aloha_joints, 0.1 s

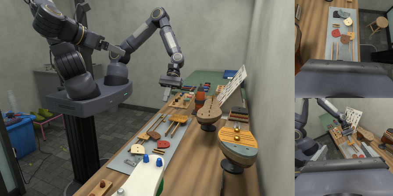R joints 38 -11 0 122 47 83 65, 317 -221 1203, 35 84 -41, 90 -42 -11, 110. L joints 0 47 12 102 20 34 79, 452 -6 952, -6 -63 -77, -100 5 4, 0. Torso joints 582. Base. Camera 728 -788 1249, -41 85 -33, 90 43 -2
[0.006, 0.816, 0.202, 1.780, 0.350, 0.600, 1.384, 0.00, 0.670, -0.197, 0.004, 2.126, 0.826, 1.457, 1.130, 1.00, 0.582, 0.000, 0.000, 0.000]

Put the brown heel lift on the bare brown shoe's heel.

[-0.039, 0.981, 0.222, 1.671, 0.349, 0.628, 1.369, 0.36, 0.670, -0.197, 0.004, 2.126, 0.826, 1.458, 1.130, 1.00, 0.582, 0.000, 0.000, 0.000]
